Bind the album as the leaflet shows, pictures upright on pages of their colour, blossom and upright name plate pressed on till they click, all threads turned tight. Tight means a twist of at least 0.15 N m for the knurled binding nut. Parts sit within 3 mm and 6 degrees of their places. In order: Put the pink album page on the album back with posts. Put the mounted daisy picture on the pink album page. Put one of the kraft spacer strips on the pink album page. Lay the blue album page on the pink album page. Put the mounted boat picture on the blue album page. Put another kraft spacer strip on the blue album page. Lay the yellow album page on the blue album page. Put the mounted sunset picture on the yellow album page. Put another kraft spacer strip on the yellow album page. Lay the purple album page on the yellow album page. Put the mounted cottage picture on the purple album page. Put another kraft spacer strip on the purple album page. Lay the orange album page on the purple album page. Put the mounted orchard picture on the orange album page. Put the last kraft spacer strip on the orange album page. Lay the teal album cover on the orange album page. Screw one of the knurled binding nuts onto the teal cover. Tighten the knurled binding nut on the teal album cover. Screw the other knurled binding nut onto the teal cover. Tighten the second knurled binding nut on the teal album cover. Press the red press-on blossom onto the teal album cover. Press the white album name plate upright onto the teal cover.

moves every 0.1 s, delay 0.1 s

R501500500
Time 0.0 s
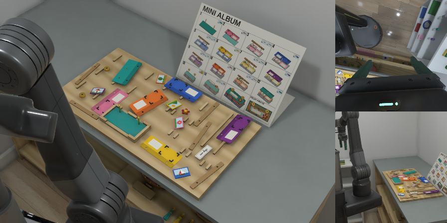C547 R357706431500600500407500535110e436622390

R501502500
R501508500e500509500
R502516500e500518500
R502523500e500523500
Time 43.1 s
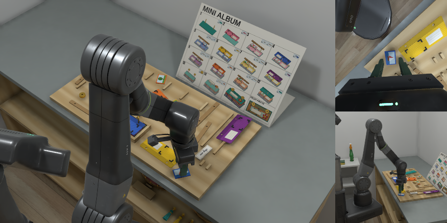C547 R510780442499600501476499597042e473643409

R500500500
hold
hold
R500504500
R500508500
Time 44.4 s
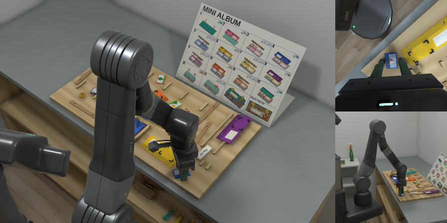C547 R510786442500600501476499597042e477646415

hold
R499500500500500500500
hold
hold
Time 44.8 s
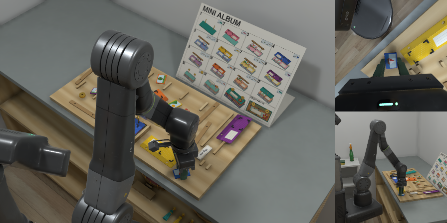C547 R510786442500600500476500597033e477646416

hold
R500499499500500500495
hold
hold
R500500500
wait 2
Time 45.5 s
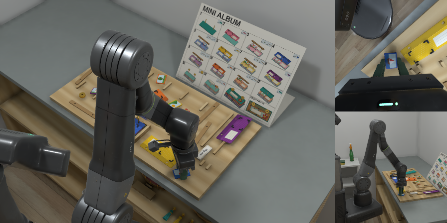C547 R511786442500600500476500597033e477646416

R499494500
R498487501500501500500
R492472508501505499500
R484460516501510498500
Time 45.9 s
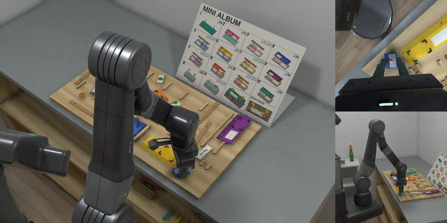C547 R510782443500600500478500598033e472643410

R472457528501516497500
R463463537502522497500
R458477543503525496500
R457491545504526496500
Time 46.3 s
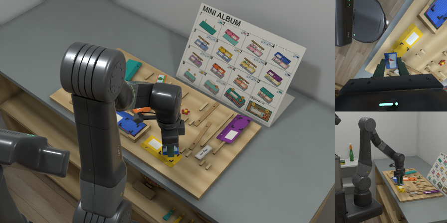C547 R497766456506600502504498600033e462640400

R457499546504527496500
R457500545505527497500
R458500544506526497500
R460501541506524497500
